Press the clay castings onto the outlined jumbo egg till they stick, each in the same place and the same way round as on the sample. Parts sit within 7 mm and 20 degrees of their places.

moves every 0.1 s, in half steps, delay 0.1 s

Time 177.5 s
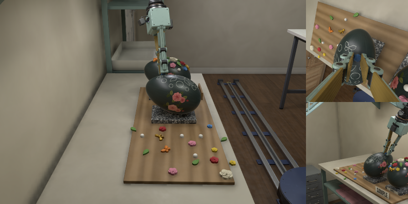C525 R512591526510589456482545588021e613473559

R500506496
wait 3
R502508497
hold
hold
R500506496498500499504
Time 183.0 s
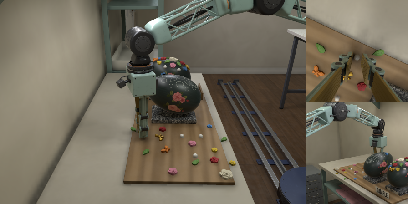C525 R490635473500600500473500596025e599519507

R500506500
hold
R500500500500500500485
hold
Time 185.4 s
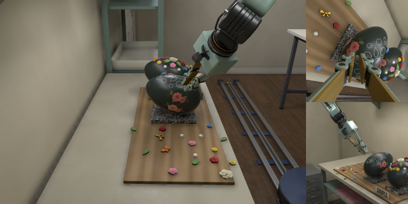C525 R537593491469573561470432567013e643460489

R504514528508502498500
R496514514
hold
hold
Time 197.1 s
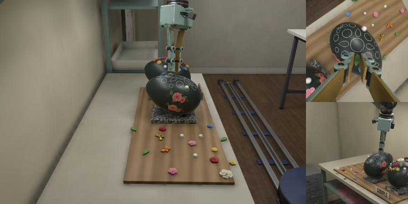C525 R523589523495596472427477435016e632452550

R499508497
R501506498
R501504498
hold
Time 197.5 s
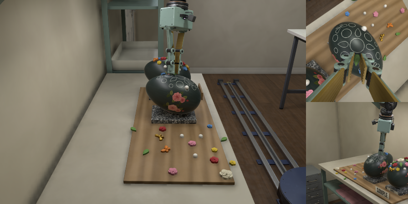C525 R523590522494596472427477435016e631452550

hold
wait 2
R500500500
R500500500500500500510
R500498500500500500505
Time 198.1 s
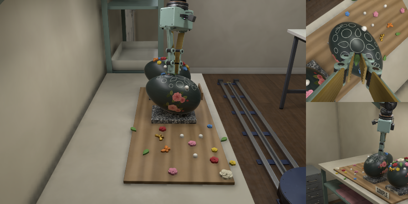C525 R523590522495596472427477435018e631452550

hold
hold
hold
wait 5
R500482507
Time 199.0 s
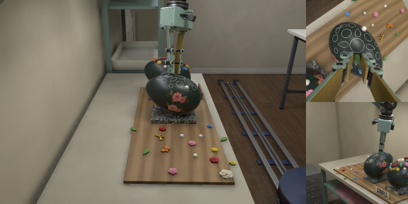C525 R523590522495596472427477435021e631452550

R503462511501502498518
R503442511501518494500
R499436502502538489500
R496442491502552485500
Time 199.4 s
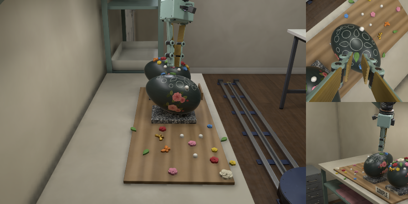C525 R523579524494596473418480446038e635448550

R494452478501560482500
R490466469501564482500
R491476464501566482500
R492480463501566482500
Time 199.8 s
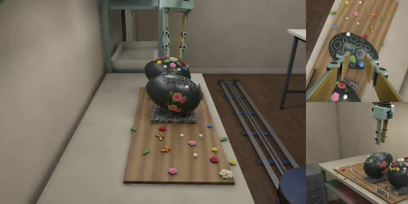C525 R522570518495597476401492490039e637447546

R491486464501566482500
R491488464500566484500
R491490464501566487500
R490496469501564487500
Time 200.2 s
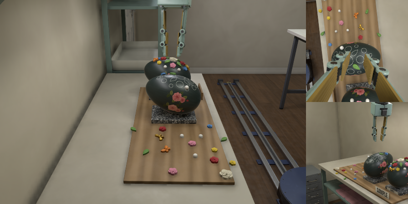C525 R520567511496598480408504539039e635449541

R491500467501566487500
R491504467501566487500
R491506467503566488500
R490510469503566488500
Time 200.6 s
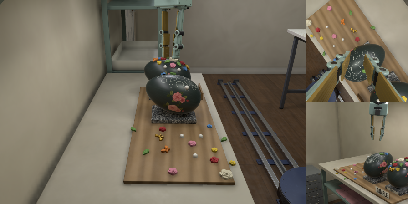C525 R518568504497598483439511578039e633452536

R491514472502566489500
R492516474502566489500
R493516473502568489500
R492522474503568490500
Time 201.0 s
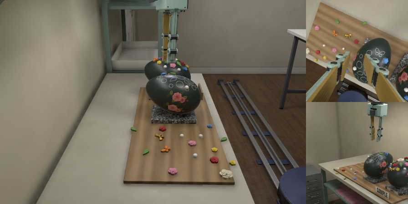C525 R516571498498599486486513598039e630456531

R493522480502566492500
R493524480502566492500
R493528480502566492500
R495528481504566493500
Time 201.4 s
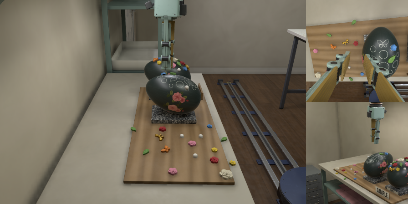C525 R514576493498599490536510593039e627460527

R495526485503568495500
R494530487503568495500
R495534488503566495500
R495536488503566495500
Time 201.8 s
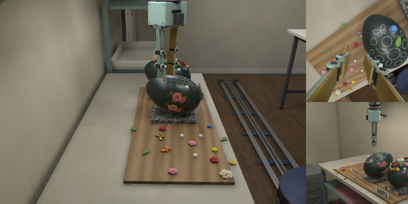C525 R513583491499600493577505563039e624464523

R497534489505568496500
R494540490505568496500
R496542491504568498500
R497544494503566499500
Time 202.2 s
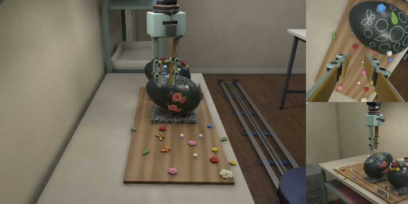C525 R512591488500600497599501517039e621469520

R497550494503566499500
R495570493505562499500
R495590493505552499500
R496602495502530501500
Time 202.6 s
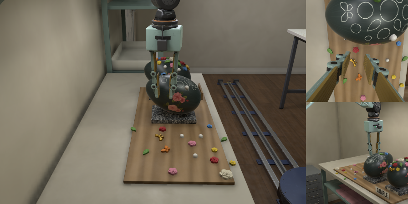C525 R511606487501600500596499472039e616477517

R497602501
R501588503
R500572500499500502500
R500546500
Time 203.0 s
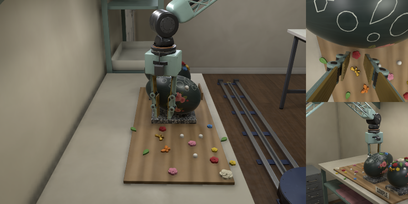C525 R511625487501600500595499467039e611486515

R500530500
R500516500
hold
hold
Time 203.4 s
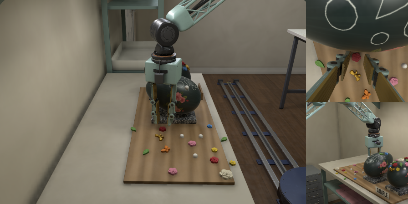C525 R511630487500600500595500467039e610488515

hold
hold
R500512500
R497522501
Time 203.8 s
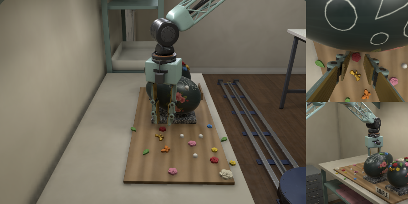C525 R511630487500600500595500467039e610488515

R497526501
R500520500
R500514500
R500512500
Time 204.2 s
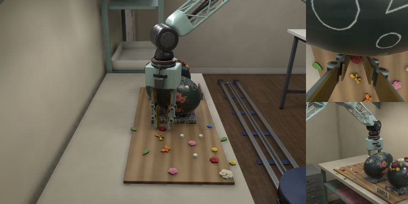C525 R511635487500600500595500467039e609490515

R500506500
R500502500500498500485
R500500500
R500500500500500500500
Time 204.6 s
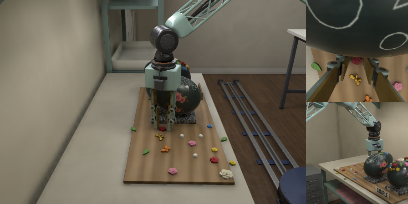C525 R511636487500600500595500468036e608491515

hold
R500500500500500500494
hold
R500496500
R500482500
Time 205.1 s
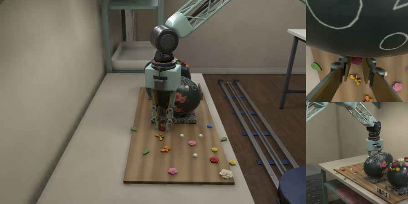C525 R511636487500600500595500468027e608491515

R500462500
R499434497
R499412495
R500392493501494498500
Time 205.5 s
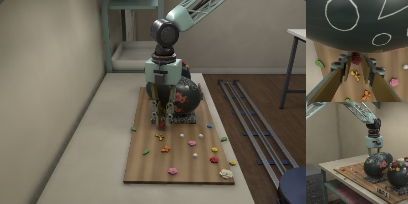C525 R511625487500600500595500468027e612484515

R500386493501484498500
R501396498504464498500
R499414506504444498500
R500434512504434498500
